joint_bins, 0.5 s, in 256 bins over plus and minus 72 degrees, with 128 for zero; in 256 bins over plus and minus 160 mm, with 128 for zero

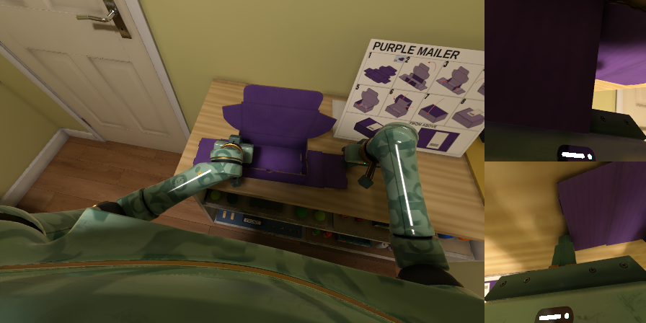R joints 20 18 -12 100 55 -116 51, 483 -268 15, 26 -1 -97, -5 100 -2, 0. L joints 18 18 -49 107 7 -87 83, 478 102 27, 74 3 -67, -5 100 0, 3. Torso joints 353. Base. Camera 123 13 571, 47 10 -88, 21 -98 0

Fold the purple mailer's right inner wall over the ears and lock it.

128 130 141 130 153 125 126 1 128 128 128 128 128 128 128 0 128 128 128 128
